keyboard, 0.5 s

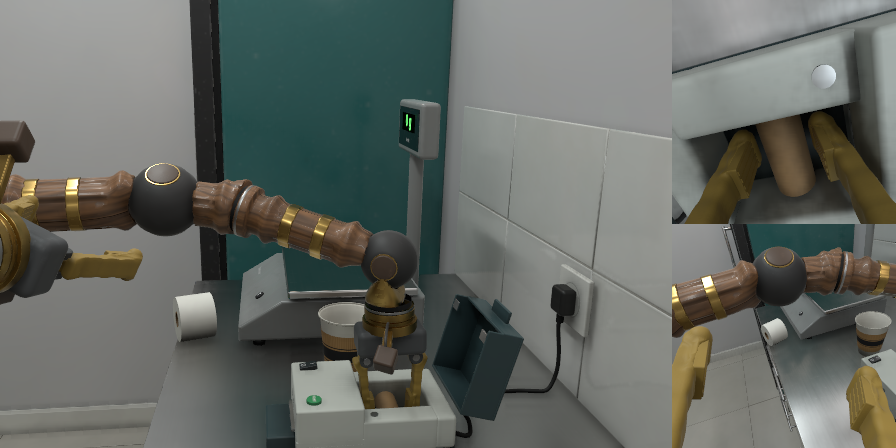R -244 152 551, 12 20 97, 90 40 -19, 100. L 77 431 720, 4 100 0, -99 4 -12, 38. Camera 1376, 0 24 97, 100 -1 0

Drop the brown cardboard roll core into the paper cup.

L> x14
